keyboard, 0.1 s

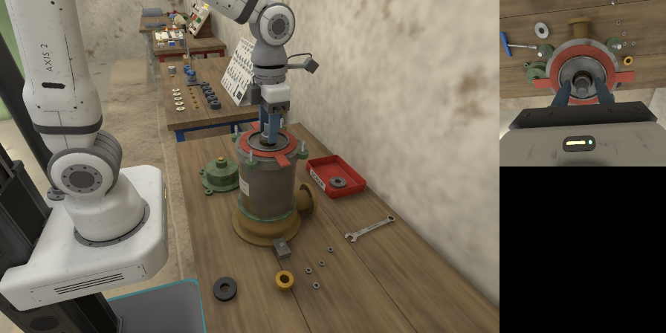R 38 293 550, 0 100 1, 30 1 -95, 46. Base. Camera 582, -1 58 82, 100 2 0

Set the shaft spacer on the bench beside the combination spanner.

> x40
